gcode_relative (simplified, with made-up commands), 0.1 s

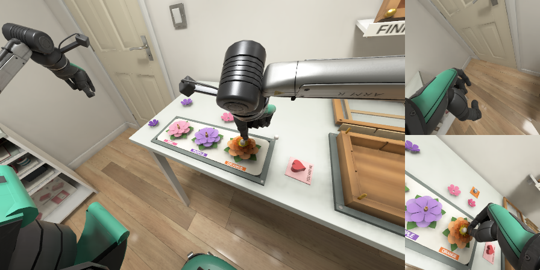R 468 113 898, 0 -1 -100, 100 1 0, 0, tips 12 43 124, 17 50 125, 6 45 63, -10 43 56, -22 42 51. L 402 703 972, 1 -1 -100, -49 -87 1, 24, tips 16 -20 106, 16 -74 108, 6 -44 74, -10 -40 66, -21 -39 60. Base. Head 31 30. Camera 201 47 1165, 57 45 -69, 50 -86 -15

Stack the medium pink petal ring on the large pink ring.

T1 G91 G1 X2.0 Y-11.6 Z6.1
T1 M100 (thumb) -1.0 -9.0 5.0
T1 M100 (index) -1.0 9.0 5.0
T1 M100 (middle) 0.0 0.0 -1.0
T2 G91 G1 X5.7 Y-14.1 Z-1.9 A0.0 B0.0 C-1.0 S31.4
